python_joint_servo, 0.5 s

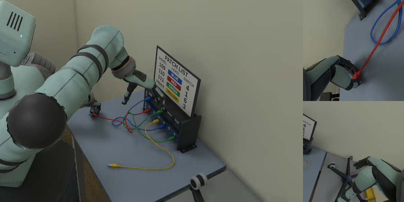R joints 138 48 -88 103 -109 98 -126, 404 -1 1309, 0 0 -100, 100 0 0, 81, tips 13 -10 103, 18 89 104, 3 90 105. L joints -42 48 7 120 35 -85 104, 145 527 795, -17 -1 -99, -41 -91 9, 17, tips 13 -26 104, 20 -56 106, 5 -54 105. Torso joints 307. Base. Camera 420 -664 1824, 1 80 -61, 100 4 8
right.servo_j([2.415, 0.840, -1.532, 1.803, -1.906, 1.711, -2.199])
right.gripper.move(0.081)
right.move_thumb(0.013, -0.010, 0.103)
right.move_index(0.018, 0.089, 0.104)
right.move_middle(0.003, 0.090, 0.105)
left.servo_j([-0.734, 0.841, 0.131, 2.099, 0.618, -1.485, 1.811])
left.gripper.move(0.017)
left.move_thumb(0.013, -0.026, 0.104)
left.move_index(0.020, -0.056, 0.106)
left.move_middle(0.005, -0.054, 0.105)
torso.move(0.307)
base.move(0.000, 0.000, 0.000)

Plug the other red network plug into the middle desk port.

right.servo_j([2.415, 0.839, -1.532, 1.802, -1.906, 1.711, -2.198])
left.servo_j([-0.709, 0.800, 0.064, 2.109, 0.467, -1.551, 1.884])
left.gripper.move(0.018)
left.move_thumb(0.013, -0.024, 0.104)
left.move_index(0.021, -0.056, 0.106)
